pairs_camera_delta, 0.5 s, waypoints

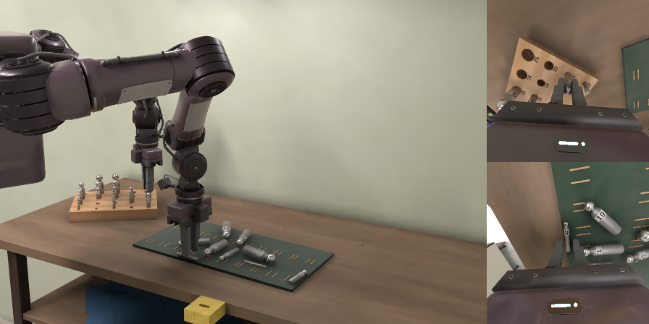R -126 205 1372, -1 97 26, 56 -21 80, 19. L -281 71 1699, -2 97 25, 54 22 -81, 14. Base. Camera 586, 2 -97 -25

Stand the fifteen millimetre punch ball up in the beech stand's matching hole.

R: position x=-1 y=+10 z=+3 | L: position x=+0 y=+13 z=+3 rotation rx=+0.4 ry=+0.1 rz=-0.3 grip=-14 | base forward=+0 left=+0 turn_left=+0.0
